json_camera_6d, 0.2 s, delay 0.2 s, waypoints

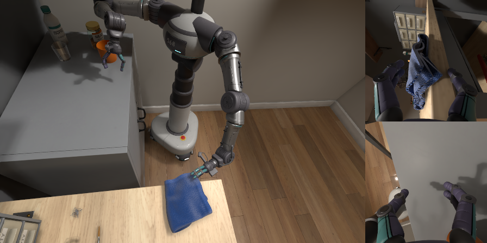R -290 -229 742, -20 87 45, -98 -17 -10, 53, tips 0 -33 96, 8 31 97, -8 32 97. L 37 218 675, -82 45 -36, -7 54 84, 66, tips 0 39 96, 8 -38 97, -8 -38 97. Camera 1480, 10 -56 -82
{"right": {"position": [-0.290, -0.229, 0.742], "rotation": [0.006, 0.463, -0.887, -0.981, -0.171, -0.096], "gripper": 0.053, "thumb": [0.000, -0.033, 0.096], "index": [0.008, 0.031, 0.097], "middle": [-0.008, 0.032, 0.097]}, "left": {"position": [0.037, 0.218, 0.675], "rotation": [-0.575, -0.711, 0.406, -0.073, 0.539, 0.839], "gripper": 0.066, "thumb": [0.000, 0.039, 0.096], "index": [0.008, -0.038, 0.097], "middle": [-0.008, -0.038, 0.097]}}

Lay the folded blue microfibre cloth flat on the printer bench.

{"right": {"position": [-0.290, -0.229, 0.742], "rotation": [-0.009, 0.465, -0.885, -0.981, -0.177, -0.083], "gripper": 0.054, "thumb": [0.000, -0.034, 0.096], "index": [0.008, 0.032, 0.097], "middle": [-0.008, 0.032, 0.097]}, "left": {"position": [0.037, 0.214, 0.668], "rotation": [-0.576, -0.708, 0.409, -0.075, 0.543, 0.836], "gripper": 0.054, "thumb": [0.000, 0.030, 0.096], "index": [0.008, -0.031, 0.097], "middle": [-0.008, -0.032, 0.097]}}
